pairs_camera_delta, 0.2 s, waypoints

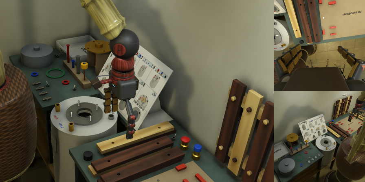R -54 105 1155, -7 84 54, 43 51 -74, 132. Base. Camera 986, 7 -84 -54

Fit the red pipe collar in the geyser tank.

position x=+3 y=+2 z=+0
